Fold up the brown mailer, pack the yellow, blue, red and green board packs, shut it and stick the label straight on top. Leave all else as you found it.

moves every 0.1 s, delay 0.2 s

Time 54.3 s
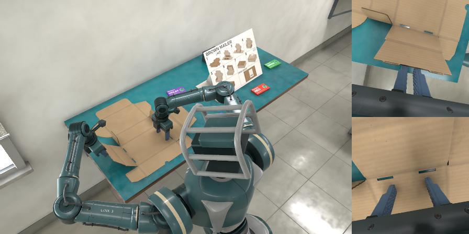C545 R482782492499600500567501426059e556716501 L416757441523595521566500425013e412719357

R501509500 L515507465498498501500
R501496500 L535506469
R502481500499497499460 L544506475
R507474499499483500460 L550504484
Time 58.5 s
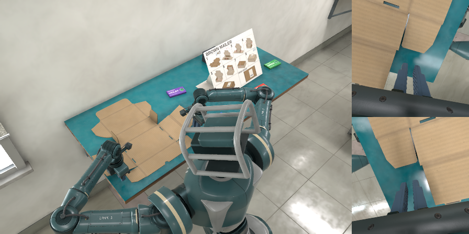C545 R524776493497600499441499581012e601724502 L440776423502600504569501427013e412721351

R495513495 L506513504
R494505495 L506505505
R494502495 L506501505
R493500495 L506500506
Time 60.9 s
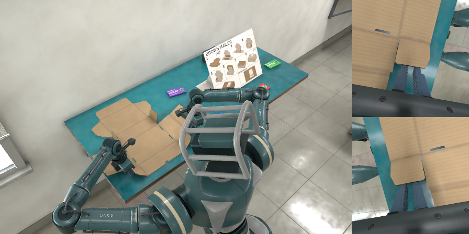C545 R515772485485597482436504577012e598724503 L450772431521597512564496423013e412723355

R486497489 L514497512500500503500
R485501488 L514501513
R485505488 L515505513
R485507487 L515507512
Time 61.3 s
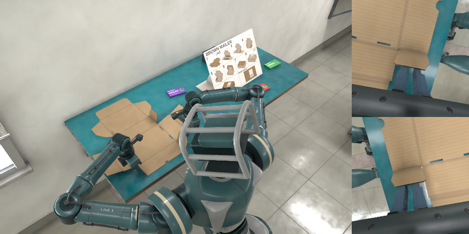C545 R509770481484598486436500577012e591723504 L456770436516598514564500423013e413720363

R485508487500500500500 L515508513
R486510488501500499500 L514510512499500500500
R487512489 L513512511499500501500
R489514491502500498500 L510514509498500503500
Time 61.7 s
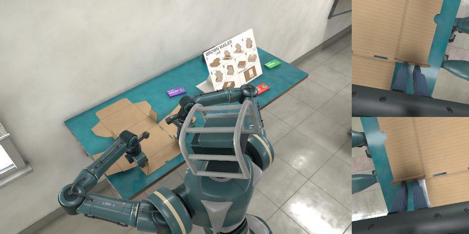C545 R503774476485598487436501577012e583724505 L462774442516598513564500423013e414721371

R492515493503500497500 L508515506497500504500
R495514496504500495500 L505514504496500504500
R498512498504500495500 L502512502496500505500
R499507499503500497500 L500507501
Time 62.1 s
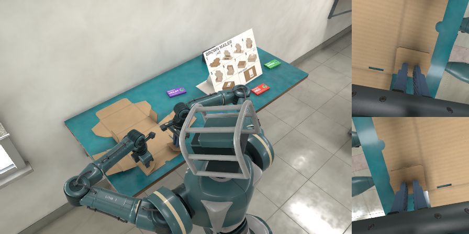C545 R499779473490599491436500577012e575725505 L466779445511599509564500423013e416722379

R500503500
L500501500
hold
R502498502 L499498499
R509485510 L492485494e498489490
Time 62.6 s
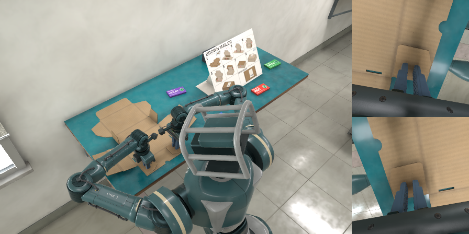C545 R499781472492599493436500577012e572725505 L466781445508599507564500423012e416722381

R517471519 L483472489
R526474525 L474474481
R529486525500500500540e537495498 L469486478500500500540
R521497516500500499540e525497498 L468495492499500500540
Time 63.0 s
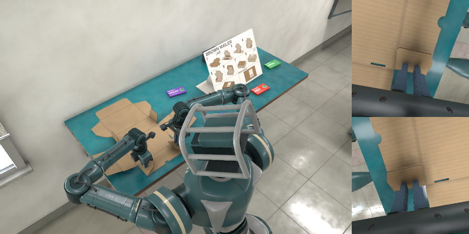C545 R504773478492599493436500577012e582722505 L461774442508599507564500423013e414718373

R510502506501500500540 L470498512499500501540
R504505501502500500540 L472501524499500501540
R503505500502500500540 L475502527499500501540
R503505499502500500540 L483502530499500501540
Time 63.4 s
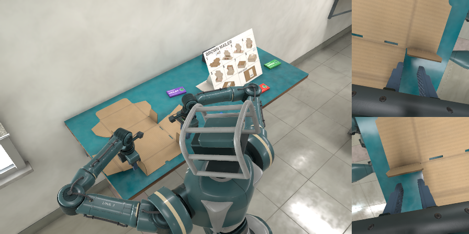C545 R511772483492599494436499577035e588721505 L449771440508599507564500424034e413719368

R503505499502500500533 L493503534499500501540
R503505499502500501500 L504503536499500502540e511498535
R503504499503499501500 L511504535500500502540e513497535
R504504499 L516505534e515498535
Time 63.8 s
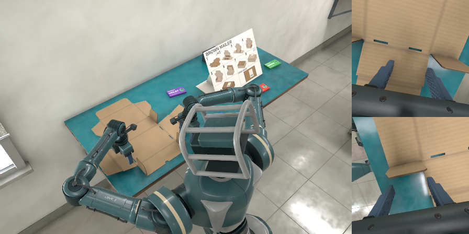C545 R513774483492600497436497577076e590722505 L442772454507600505564499423075e417719382

R503504499502500500500 L517509532500500501500
R496505495 L516517526
R488505490 L514524518500500501500
R483505488 L507524510500499501500
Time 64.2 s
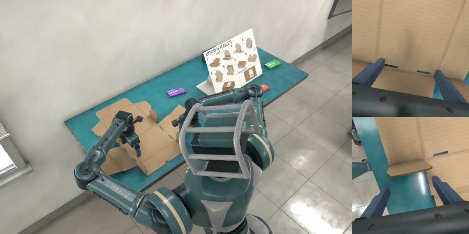C545 R514776482491600500436494576086e590722505 L449775468505600504564500423110e423720396

R483503489 L503520503
R486495497 L500511500
R488487506
R490481511 L500511499
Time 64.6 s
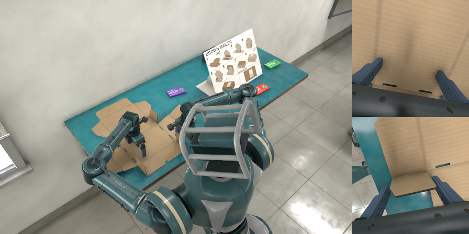C545 R507777478491600501436494576086e581722505 L451782471504600504565501424109e425723399

R490479512
R488479514
R486481516
R483483520
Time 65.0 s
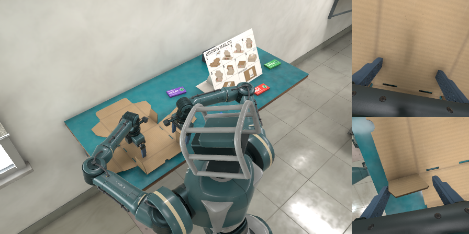C545 R504770481491600500436494576087e579719505 L451782471503600504565501424109e425723399

R482487523e488491498
R480493525500500500500
R480498525498501499500
R480504525497501498500
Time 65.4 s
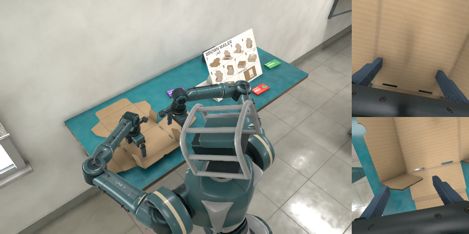C545 R498763488492600499435495576087e574716505 L451782471503600504565501424109e425723399

R481508523498500498500
R484509519499500498500
R488510515
R491508512
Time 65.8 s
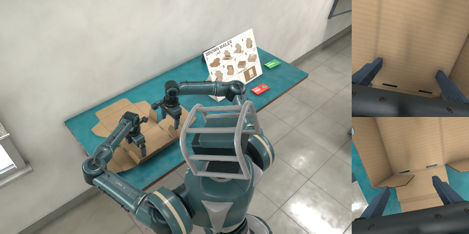C545 R490763497495600495435501576086e566718504 L451782471504600504565501424109e425723399

R493506510
R495505507
R497503504
hold
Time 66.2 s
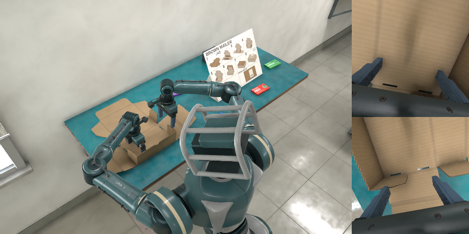C545 R487765501496600494436502577086e564719504 L451782471504600504565501424109e425723399

hold
L500497499
L500483499e500490499
L500469500e501482499
L500463500
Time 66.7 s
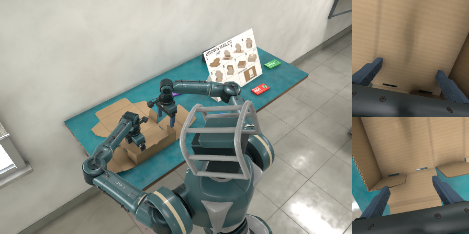C545 R487765502496600494436502577087e563719504 L451781471504600503565500424110e425722399

L500460500499500499500
L502458498
L511469487498500499500
L520487476498500498500e495491489
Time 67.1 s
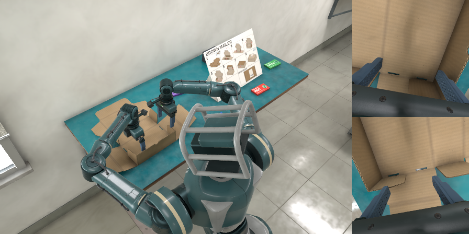C545 R487765502496600494436502577086e563719504 L452767471505600503565500424110e426716398

L519513477498500498500e493502490
L511532487498500498500
L502543497
R499500502 L496542504
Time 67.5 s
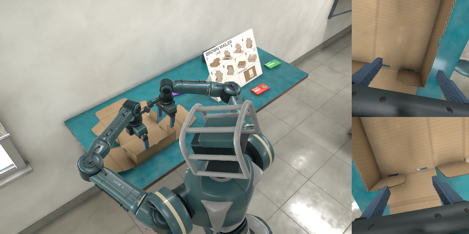C545 R487765502496600495436501577086e563718504 L458761464506600501565497424110e424712395

R496487506500500500500 L494534507499501499500
R490475512 L495525507
R479478523499500499500 L496521505499500500500
R471490534 L498517503
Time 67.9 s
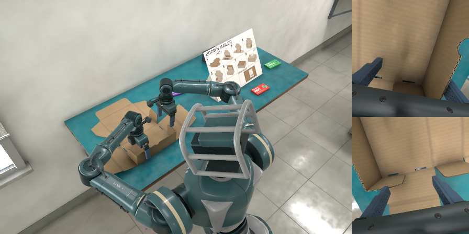C545 R485761503496600494436502577086e561716503 L457778465509600499564493424110e424722397

R470499535498500499500 L499512501
R474502531
R476507527499500499500
R482522520
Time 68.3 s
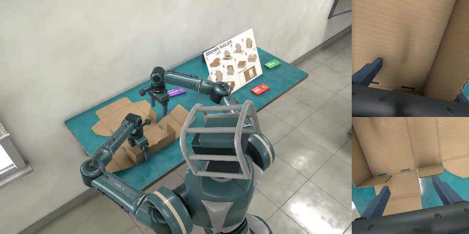C545 R475756516497600492436504577086e544716497 L457781465507600500565496424109e424723397

R489540513499500499500
R497551507499500499500e493521499
R499550501499500499500 Le501503502
R501533500500500499500
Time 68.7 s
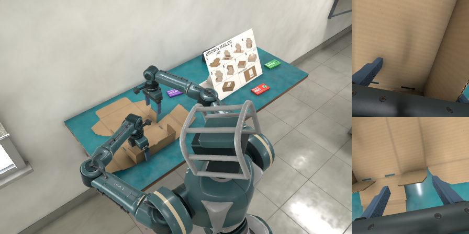C545 R469767523498600490436506577086e534722491 L457781465506600501565497424109e424723397

R501512500
R503496496
R506487492
R508481491
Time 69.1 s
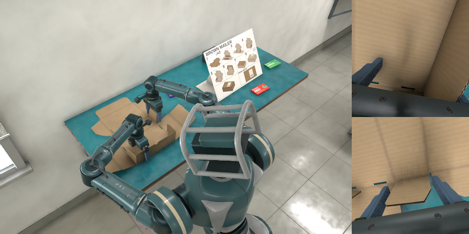C545 R470778522499600490436507576086e537724493 L457781465506600501565497424109e424723397

R510480489
R511481486
R513482483
R516486480
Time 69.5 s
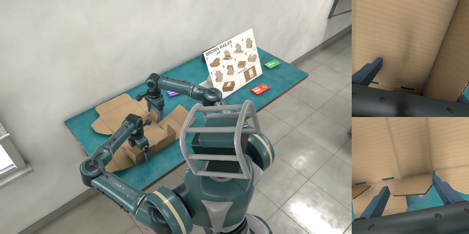C545 R472770519498600492436506577087e542721496 L457781465506600501565497424109e424723397

R518489479
R519494478499500499500
R519500476500500500500
R519506477501499501500
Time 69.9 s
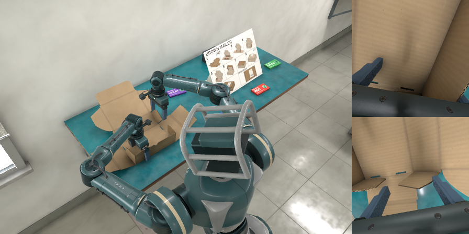C545 R479762511498600492436504577087e554717501 L456781465506600501565497424109e424723397

R518510479501499501500
R515512482500500500500
R512512486499500498486
R507514492
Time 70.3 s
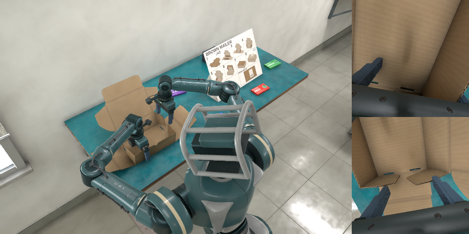C545 R486762502493600497436498577086e565717504 L457781465506600501565497424109e424723397

R503515497
hold
R500512500
hold
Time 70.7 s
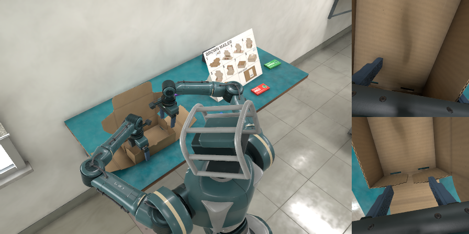C545 R488764499494600497436498576072e566718504 L456781466506600501565497424109e424723397

hold
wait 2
L499494501
L500478501
R500512501499500499500 L501463502
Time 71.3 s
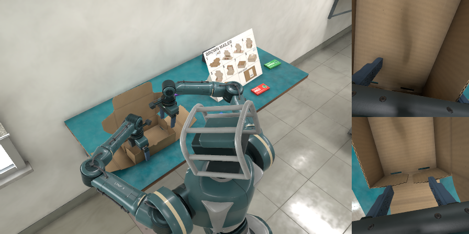C545 R489764499494600496436499576072e566718504 L456781465506600500565496424110e424722397

L501459501e504479502
L500460502e504478500
L497463500499499499460e503481498
L483476490499492497460e493491485
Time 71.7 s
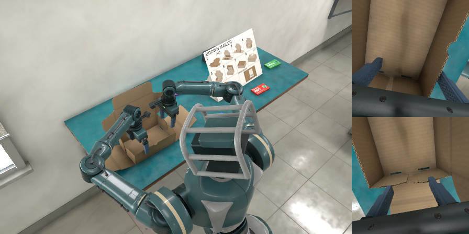C545 R488764499494600496436499577072e566719504 L457765466508600499564494424110e425715397

L466489479499483494460e483500470
L458497473498475492460e479505460
L458498473498471490460e481506459
L459498474497469490460
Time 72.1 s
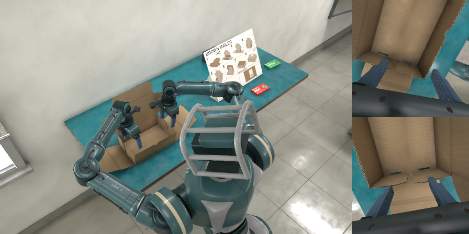C545 R488764499494600496436499576072e566719504 L446757458516599500579487439079e420713387

L459498474497468490460
L460498473497468490460
L460498473498468490460
L460498473498468490460
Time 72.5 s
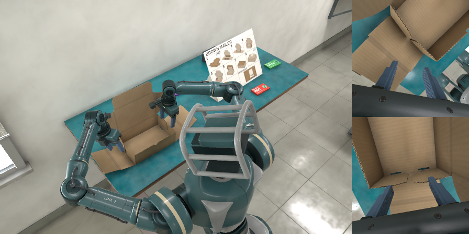C545 R488764499493600496436499576072e566718504 L429756447529595507594473480043e414717370

L461498473498469490466e497503464
L462502474497469490500
L465510477497469490500
L476526484497469490500
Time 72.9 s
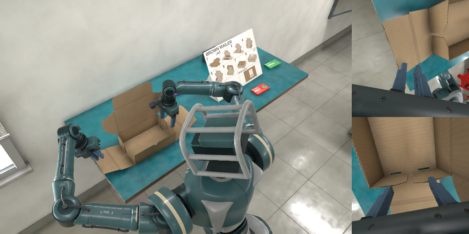C545 R488764499493600496436499576072e566718504 L412755435537591520588459524007e412719354

L489539492498471491500
L501550500499482494500
L508550507e501513497
L518533517500499500500
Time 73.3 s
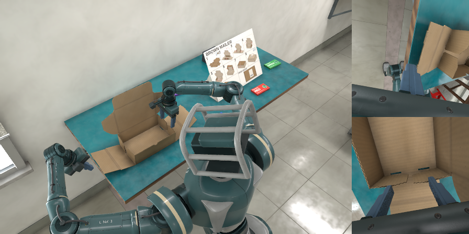C545 R488764499493600496436499576072e566718504 L406767430539587532567450554000e413724345

L526508523500500501510
L523481521
L516463516500500500521
L515457515
